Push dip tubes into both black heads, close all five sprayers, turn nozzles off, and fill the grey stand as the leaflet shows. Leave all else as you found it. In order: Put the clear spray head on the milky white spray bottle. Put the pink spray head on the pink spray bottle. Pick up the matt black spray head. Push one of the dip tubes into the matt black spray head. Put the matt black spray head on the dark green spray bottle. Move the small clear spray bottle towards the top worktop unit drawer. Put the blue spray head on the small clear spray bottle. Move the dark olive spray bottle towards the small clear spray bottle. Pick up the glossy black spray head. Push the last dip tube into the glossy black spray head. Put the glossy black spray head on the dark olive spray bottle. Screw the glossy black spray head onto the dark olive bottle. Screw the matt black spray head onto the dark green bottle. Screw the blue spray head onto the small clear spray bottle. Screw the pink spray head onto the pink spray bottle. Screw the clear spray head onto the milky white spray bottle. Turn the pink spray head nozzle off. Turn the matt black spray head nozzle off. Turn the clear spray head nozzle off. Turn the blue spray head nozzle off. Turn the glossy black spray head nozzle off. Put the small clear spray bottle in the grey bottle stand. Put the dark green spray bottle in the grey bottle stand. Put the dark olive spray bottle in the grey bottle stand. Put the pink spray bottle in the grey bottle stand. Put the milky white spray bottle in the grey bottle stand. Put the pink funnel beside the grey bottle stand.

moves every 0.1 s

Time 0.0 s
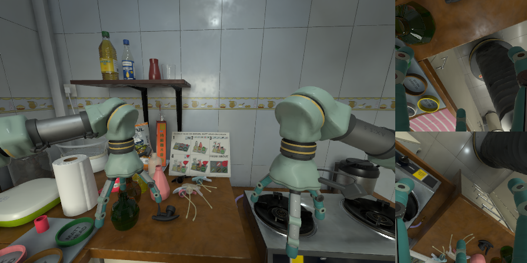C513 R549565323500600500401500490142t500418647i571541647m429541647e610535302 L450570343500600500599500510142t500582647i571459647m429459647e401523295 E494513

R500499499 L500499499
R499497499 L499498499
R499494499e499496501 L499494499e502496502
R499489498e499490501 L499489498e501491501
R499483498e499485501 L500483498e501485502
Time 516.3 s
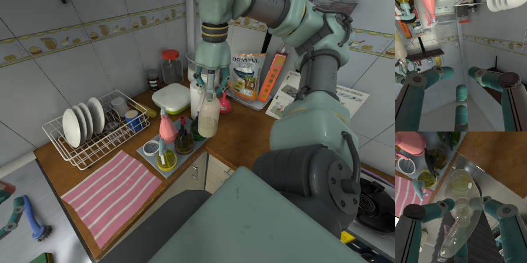C549 R509567351500600500579500439028t500480646i520512647m481511646e576532352 L386593280528500596411538526026t500521646i518489647m482490646e388595155 E456549

B503492500
B503491500
B503491500
B503491500
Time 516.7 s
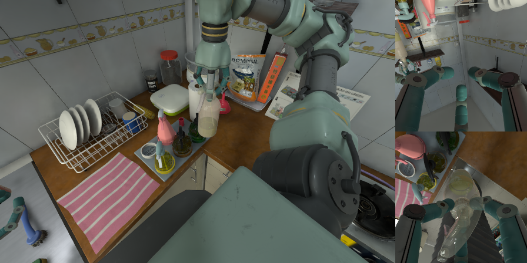C549 R509568351500600500579499439028t500480646i520512647m481511646e575532351 L386593280528500596411538526026t500521646i518489647m482490646e388595154 E456549

B503491500
B503492500
B502493500
B502495500
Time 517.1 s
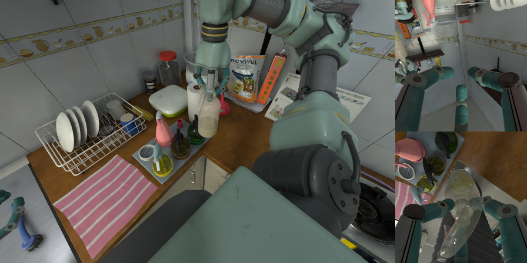C549 R509568351500600500579499439028t500480646i520512647m481511646e575532352 L386593279528500596411538526026t500521646i518489647m482490646e388595155 E456549

B501497500
hold
hold
hold
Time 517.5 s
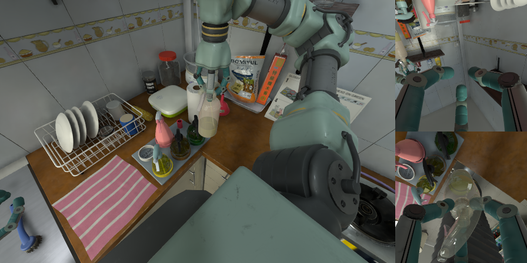C549 R509567351500600500579500439028t500480646i520512647m481511646e576532352 L386593280528500596411538526026t500521646i518489647m482490646e388595155 E456549

hold
hold
hold
R482498488500496500500
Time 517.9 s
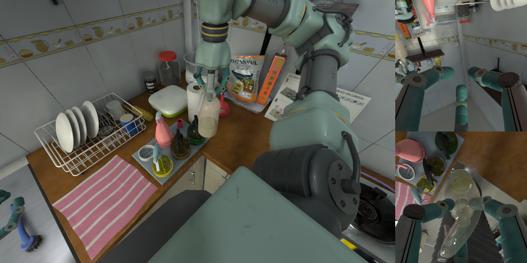C549 R509567351500600500579500439028t500480646i520512647m481511646e576532352 L386593280528500596411538526026t500521646i518489647m482490646e388595155 E456549

R462498476500492500500
R445498466500488500500
R439498465500487500500
R437498470500487500500
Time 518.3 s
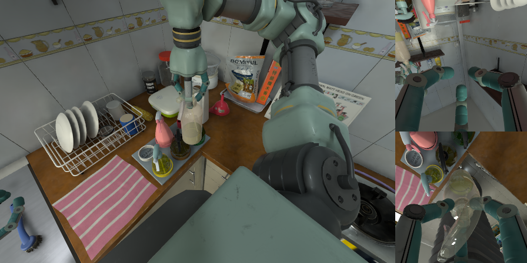C549 R494567342501600500586499449028t500480646i520512647m481511646e559527357 L386593280528500596411538526026t500521646i518489647m482490646e388595155 E456549

R436498478500487501500
R436498492500487501500
R436498505499487501500
R438499518499487501500
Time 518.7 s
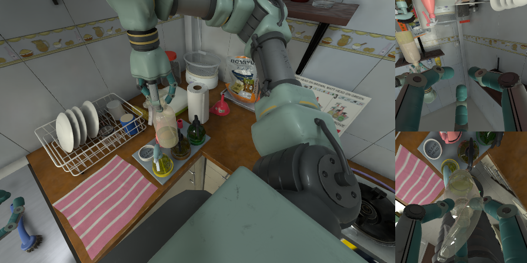C549 R470567339501600500593499464028t500480646i520512647m481511646e537523359 L386593280528500596411538526026t500521646i518489647m482490646e389595155 E456549

R439499526500487501500
R441500532501487501500
R443503534501487501500
R447514532501487501500
